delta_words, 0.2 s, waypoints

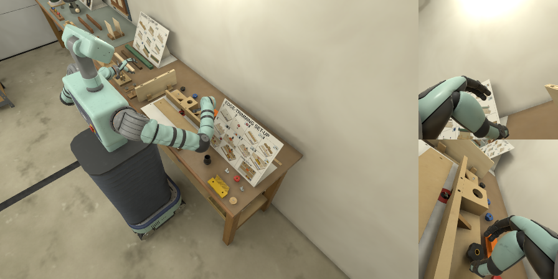R -31 1085 1032, -1 100 0, -8 0 100, 48, tips 13 9 104, 20 69 105, 5 70 105. L -523 1010 1404, 70 61 36, -28 71 -65, 60, tips 12 -3 104, 18 -76 105, 4 -76 105. Base. Camera 1182, 0 80 61, 100 0 0

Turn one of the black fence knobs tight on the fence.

R right 3 down 6 away 1 ccw 6 close 1t500501500i500500500m500501500 L right 0 tipaway 0 open 1t500500500i500500500m500499500 B500500500
